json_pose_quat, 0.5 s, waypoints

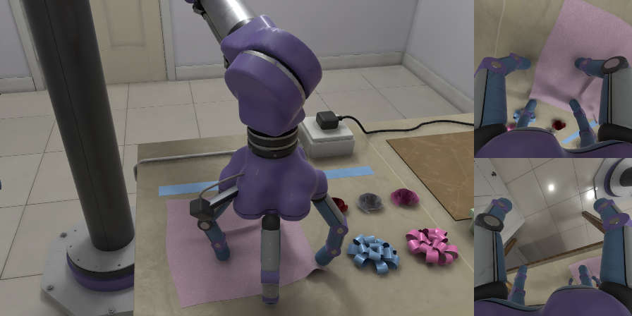R 708 -204 930, 0 0 -100, -21 98 0, 195, tips 0 -110 179, 109 0 179, 0 109 179, -109 0 179. L 761 225 762, 5 3 -100, -45 -89 -5, 121, tips 0 70 179, 70 0 179, 0 -70 179, -70 0 179. Camera 1118 29 1217, -76 30 -58, 36 93 0
{"right": {"position": [0.708, -0.204, 0.930], "rotation": [0.000, 0.105, -0.994, 0.000], "gripper": 0.195, "thumb": [0.000, -0.110, 0.179], "index": [0.109, 0.000, 0.179], "middle": [0.000, 0.109, 0.179], "ring": [-0.109, 0.000, 0.179]}, "left": {"position": [0.761, 0.225, 0.762], "rotation": [0.022, -0.972, 0.233, -0.020], "gripper": 0.121, "thumb": [0.000, 0.070, 0.179], "index": [0.070, 0.000, 0.179], "middle": [0.000, -0.070, 0.179], "ring": [-0.070, 0.000, 0.179]}}

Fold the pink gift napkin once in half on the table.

{"left": {"position": [0.755, 0.224, 0.777], "rotation": [0.019, -0.969, 0.247, -0.018], "gripper": 0.109, "thumb": [0.000, 0.063, 0.179], "index": [0.063, 0.000, 0.179], "middle": [0.000, -0.064, 0.179], "ring": [-0.064, 0.000, 0.179]}}
